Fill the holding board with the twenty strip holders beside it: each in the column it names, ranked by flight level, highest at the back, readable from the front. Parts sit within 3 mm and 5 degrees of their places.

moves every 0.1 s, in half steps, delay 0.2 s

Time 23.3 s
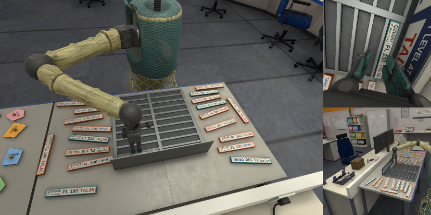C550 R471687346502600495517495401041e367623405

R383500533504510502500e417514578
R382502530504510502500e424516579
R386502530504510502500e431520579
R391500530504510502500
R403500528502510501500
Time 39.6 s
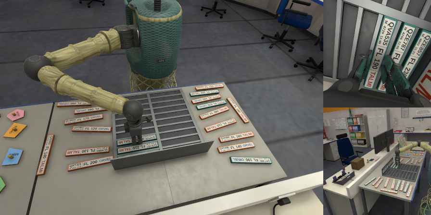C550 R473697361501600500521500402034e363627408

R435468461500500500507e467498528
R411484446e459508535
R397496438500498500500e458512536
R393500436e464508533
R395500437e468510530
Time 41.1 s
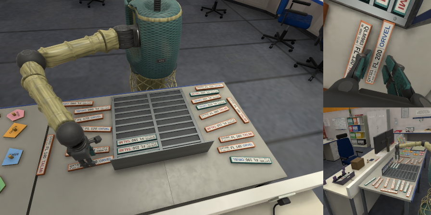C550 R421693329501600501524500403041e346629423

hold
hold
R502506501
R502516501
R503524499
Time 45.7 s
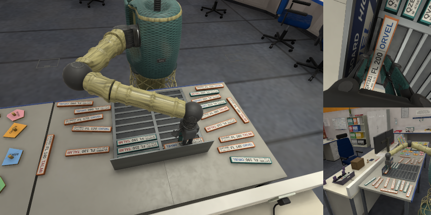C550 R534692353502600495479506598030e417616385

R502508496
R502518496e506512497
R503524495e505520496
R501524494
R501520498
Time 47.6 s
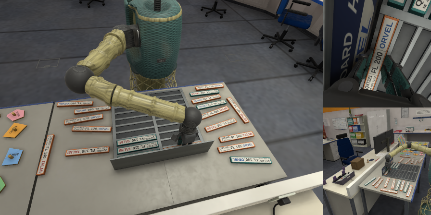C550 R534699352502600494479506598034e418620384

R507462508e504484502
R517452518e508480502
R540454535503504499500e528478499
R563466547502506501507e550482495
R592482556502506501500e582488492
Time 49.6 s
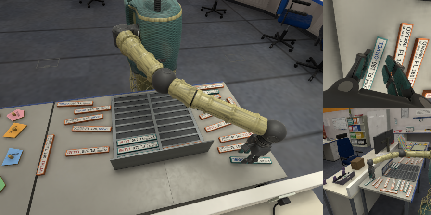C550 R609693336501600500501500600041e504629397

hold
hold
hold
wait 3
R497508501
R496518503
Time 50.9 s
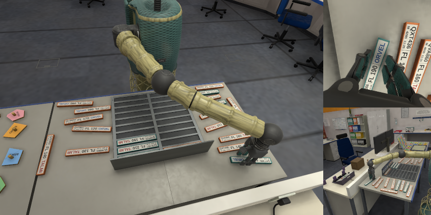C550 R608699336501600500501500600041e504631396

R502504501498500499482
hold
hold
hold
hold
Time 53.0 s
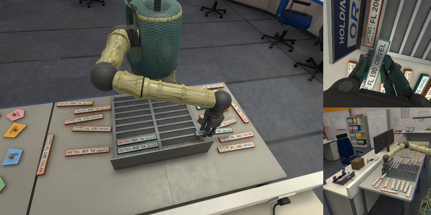C550 R560686368502600499485501599029e440614383

R389512475502496501500e398512516
R404520471502494501500e416514516
R429522476501494503500e441512514
R453520482501494503500e461512509
R474514489
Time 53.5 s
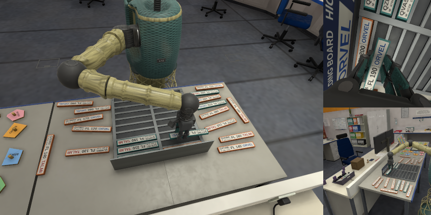C550 R528688363502600500482501598029e410616387

R488508493500498500500
hold
hold
hold
hold
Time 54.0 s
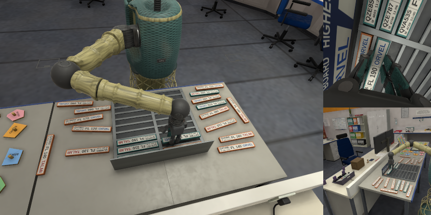C550 R520692360501600500479500598029e404618388

R500508500
R502518501
R502524501
R502524501
R502520501e499516497
R500514500
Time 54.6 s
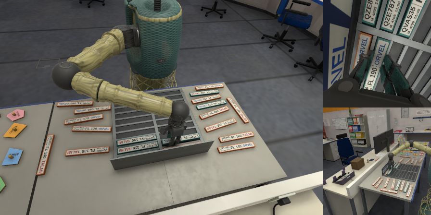C550 R520695360501600500479500598029e404619388

R500508500
R500502500500500500510
R502500501499500502504
hold
hold
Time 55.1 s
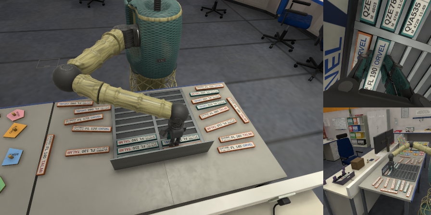C550 R520699360501600500479500598039e404621387

R500500500
hold
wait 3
R500490500
R502480501
R508462506500498500500
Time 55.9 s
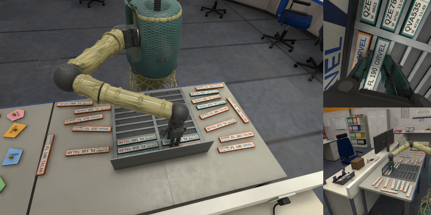C550 R521699360501600500479500598034e405621387

R518448512500494500500e509482500
R542448523500484500500
R563462534500474500508
R586478546500466500500e571486486
R600492558500458500500e589502482
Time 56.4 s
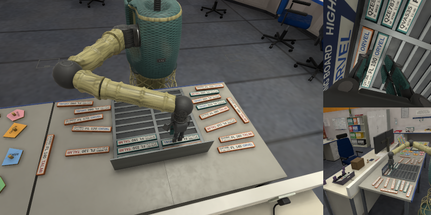C550 R525688363501600500473500596034e408616387

R607500562500456500500e600504483
R608500560500456500500e600502488
R610500561500454500500e602506491
R610500561501454498500e607506496
R610500561501456498500e608504501
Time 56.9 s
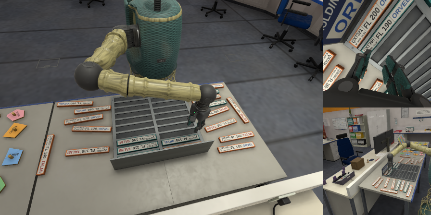C550 R552686378501600500439501579042e432614383

R610500561500456500500e610504507
R610500561500454500500e610510511
R610500561499454497500e607508516
R609500563499456497500e610508523
R607500562500456500500e612512528
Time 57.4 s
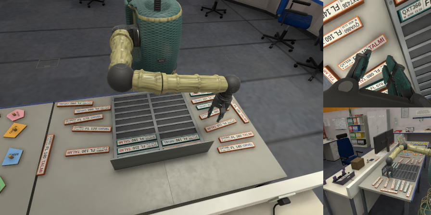C550 R583685395500600501411500545042e463616384

R607502559500456500500e607514532
R603506557499456497500e601514536
R591516551499454497500e592520536
R577526543499456497500e578524533
R558530531499462497500e555524525
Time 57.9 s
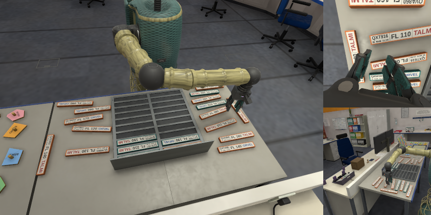C550 R609686410500600501400500508042e493619393

R539526521500470500500e540522519
R521516511500482500500
R509510505499492497500
hold
hold
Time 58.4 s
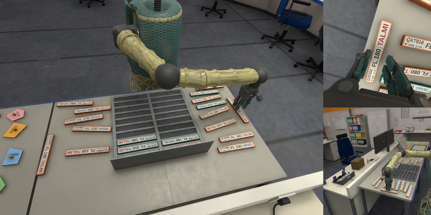C550 R627693420500600501404501472042e508625399

R500498500500500500500
hold
R500502500
R500508500
R500516500
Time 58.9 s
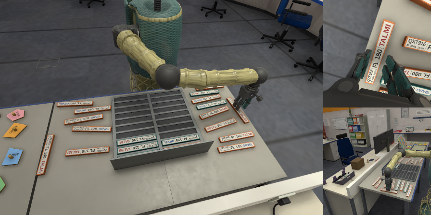C550 R627693420501600501404501471042e508625399

R500524500
R498526499
R500520500e503516499
R500512500
R500508500
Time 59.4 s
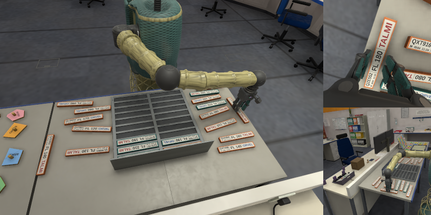C550 R627698420501600500404501471042e508627399

R500504500500500500481
hold
hold
hold
R500498500
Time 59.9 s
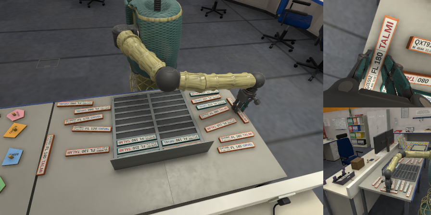C550 R627700420501600501404501471029e508628399

R500490500
R498478499500500500490
R490458497500502500500e487480495
R478442495500504500500e476474489
R451440485500512500500e457466479
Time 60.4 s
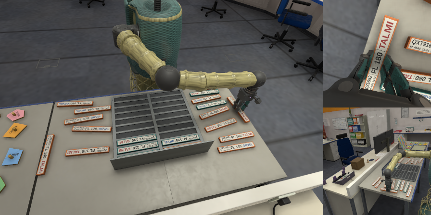C550 R627697420501600501404501471030e508627399

R425450478500522500500e428464468
R399470469502530501500e404474460
R379488463502534501500e385482457
R370498460502536501500e372484459
R367500461501538503500e373488466
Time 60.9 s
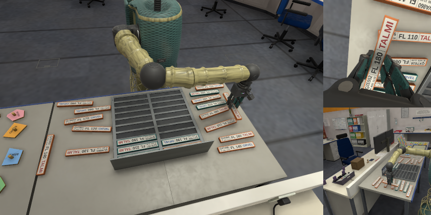C550 R608684414502600500401502489029e492619392

R367498461501538503500e369492473
R367500461502538501500e367490481
R365500460502538501500e363490488
R364502461501538503500e364494495
R366502462501538503500e367498503
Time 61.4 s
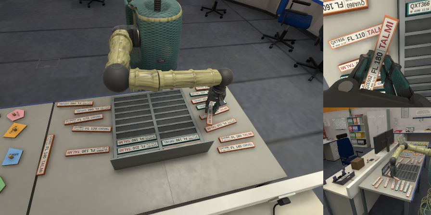C550 R571684403502600500403502525029e456615383

R367500461501538503500e367500511
R368500459502538501500e365500519
R367500461502538501500e368500527
R367502461501538503500e368502534
R365502460501538503500e369508541
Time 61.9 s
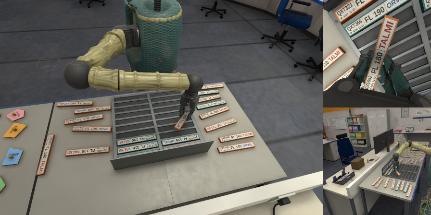C550 R535684392502600500418502557029e418614385

R365500460501538503500e370510548
R367500461499538502500e378508555
R370502460499538502500e387508559
R375506463500538500500e395516562
R388516467502538501500e411518557
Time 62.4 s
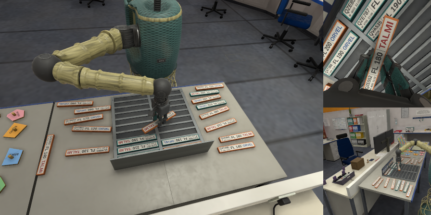C550 R499684381502600500443501582029e382616397

R406526472501538503500e429518548
R432528479499532502500e449520536
R453526486499526502500
R472518492499516502500
R488508496500508500500
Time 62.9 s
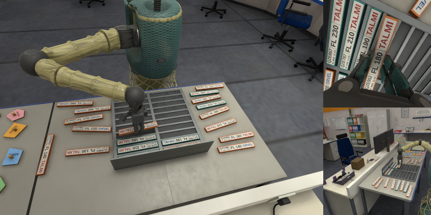C550 R474689373502600500471501596029e360621411

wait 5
R502498501
hold
hold
R502508501
R502518501
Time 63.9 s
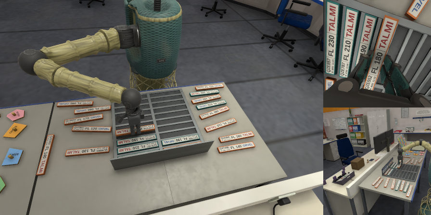C550 R470692372501600500479501598029e357622413

R503524499
R503524499
R502520501
R502514501
R500508500
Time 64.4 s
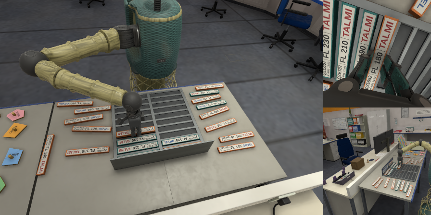C550 R471696372501600500479500598029e358624412

R500506500499500502510
R502502501501500503504
Re501506498
hold
hold
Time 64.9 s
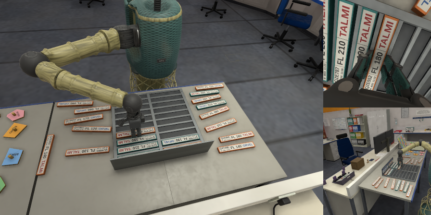C550 R471699372501600500479500598035e358624412

hold
hold
hold
R500492500
R499480502
R493462505
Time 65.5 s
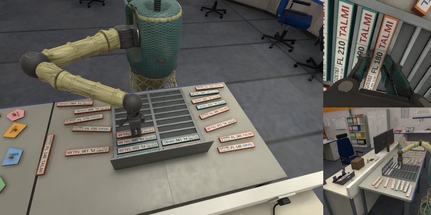C550 R471699372501600500479500598034e358625412

R479452509
R450456514e455494542
R422468522500498500507e432510563
R395482530e418518585
R376492536e410530604
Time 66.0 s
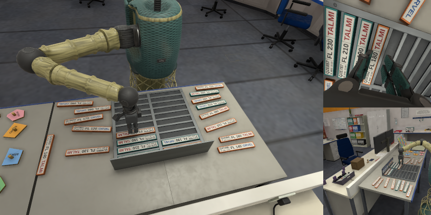C550 R465689374501600500479500598034e353622417

R367498540
R365500541
R368502538500498500500
R376502536
R387502533501498503500
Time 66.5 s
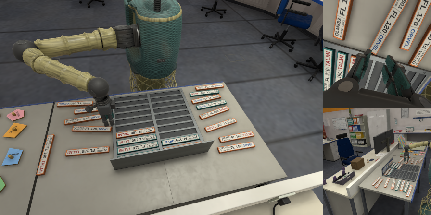C550 R431687383501600499478501598041e329630447

R401504529
R420514523
R438522519
R457524513501498503500
R473520508
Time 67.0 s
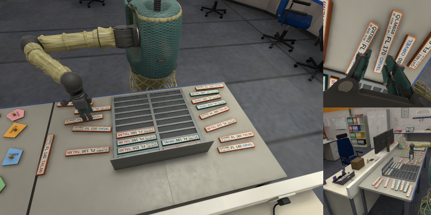C550 R402688391501600499476501597041e316640476

R486512504
R495506502500500500500
R499502502
hold
hold
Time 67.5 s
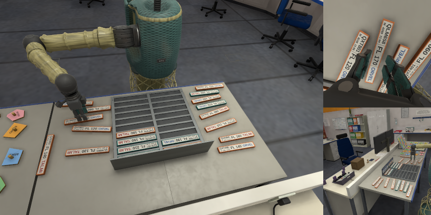C550 R395693393501600499476501597041e314643483

hold
R500508500
R501516498
R501522498
R501524498
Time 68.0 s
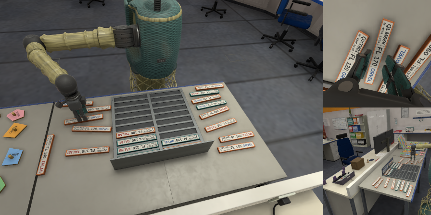C550 R394694393501600499476501597041e314643484

R500520500
R502512501
R502506501
R502502501500500500482
hold
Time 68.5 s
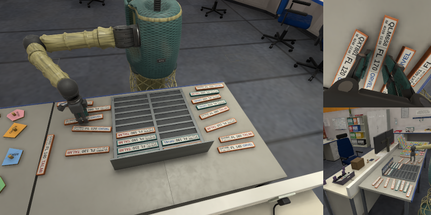C550 R394700393501600499476501597041e314644483

R500500500
hold
R502498501
R502492501
R502480501500498500490
R510458498500496500500
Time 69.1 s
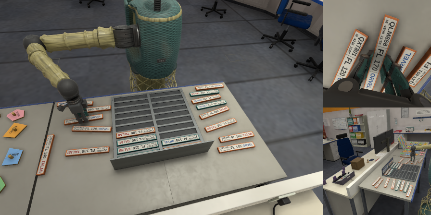C550 R394700393501600499476501597030e314644484

R522442496500490500500
R547442493501474503500
R571452490499456502500
R596472486500440500500
R614488482501430498500
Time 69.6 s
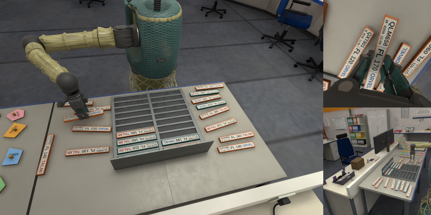C550 R400689392501600499466501594029e316641478

R623496482500424500500e547460387
R626498481500424500500e555466384
R626500481501424498500
R626500481501422498500
R626500481499422497500
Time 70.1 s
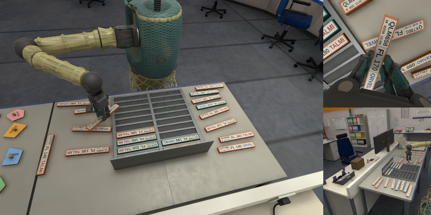C550 R430685388500600500415500553029e327631450

R628498482499424497500e588472395
R628498482498424499500e596478397
R627500479498422499500e598478405
R626500481501422498500e602486412
R626500481501424498500e605490418
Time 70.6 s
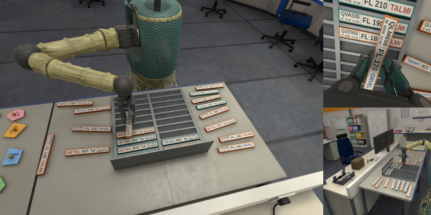C550 R465685383501600500402501482029e350622420

R627500479499424497500e610490425
R627500479498422499500e611492432
R622500479498422499500e612498440
R617504481499424497500e607504448
R604514483499424497500e600510458
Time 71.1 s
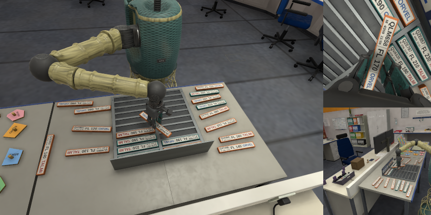C550 R499685378501600501440501420029e381618397

R589522486498426499500e583514467
R567526488498436499500e562518477
R546524491499448497500e540520485
R523516494499468497500e520514492
R508508498498484499500e508504498
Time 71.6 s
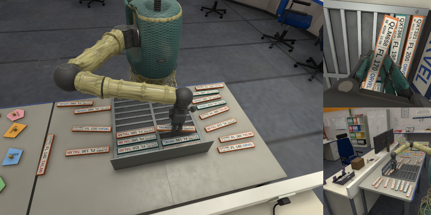C550 R526689374500600501505501400029e406621387

R503502499e503502499
hold
hold
hold
hold
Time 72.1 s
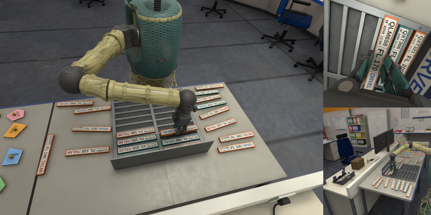C550 R529692374501600500521500402029e409623385

R500508500
R500518500
R500524500
R500524500
R502520501
R502514501e501514498
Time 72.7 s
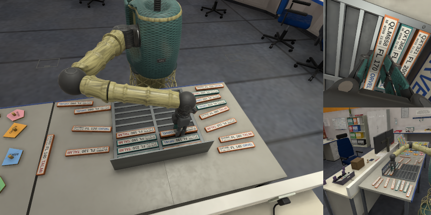C550 R529695373501600500521500402029e409624385

R500508500
R500504500502500501510
R500500500502500501504
R500500500500500500500
R500500500
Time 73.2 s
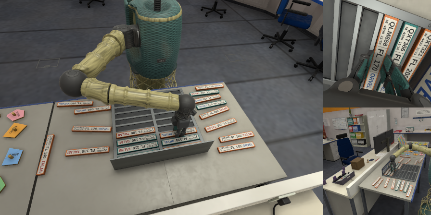C550 R529699373501600500521500402029e410626385

hold
hold
R502492501
R502480501
R505462507
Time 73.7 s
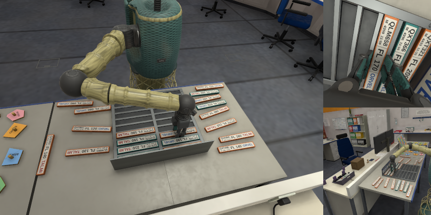C550 R529699373501600501521501402034e410626385

R513450518e509480500
R531454539500498500500
R548468559500498500507
R563484581500496500500e562484490
R575494597500496500500e579492488
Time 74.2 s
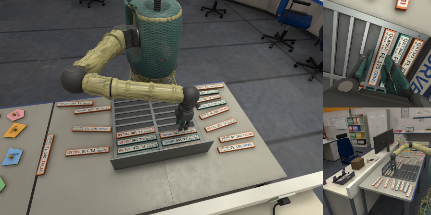C550 R534688380501600501522500402034e412621385

R580498604500496500500e588494488
R582498605e593494491
R582500605500496500500e600494495
R582502605e605492499
R580502604501496498500e608492506
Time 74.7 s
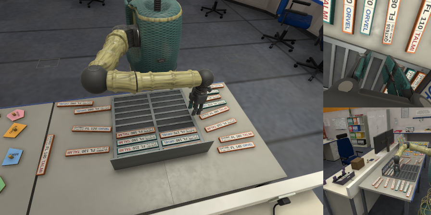C550 R555687407501600500525500403041e434618382

R576504600501496498500e604494510
R568512589503496499500e598506512
R558520574503496499500e582510512
R543524555501496498500e562512511
R529522538e544514507
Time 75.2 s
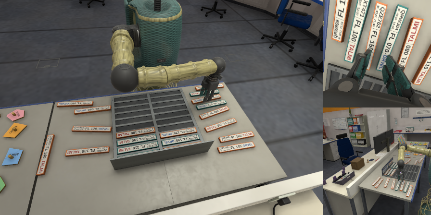C550 R573688432501600501528501404041e463616384

R516514520
R507508508
R501504503
hold
hold
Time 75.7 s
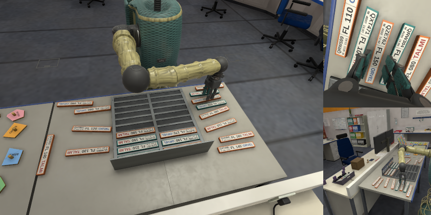C550 R581693441501600501530501405041e474618386

hold
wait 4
R497508501
R497518501
R500524500e501514498
R500526500e503516499
